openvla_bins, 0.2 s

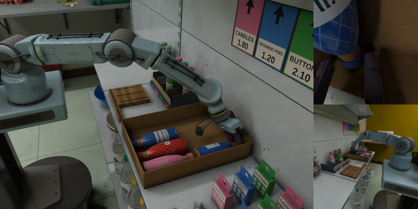R 268 123 902, 46 85 26, -31 -12 94, 42. Camera 641, -1 -84 -54

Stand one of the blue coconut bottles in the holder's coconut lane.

135 140 131 128 128 128 147
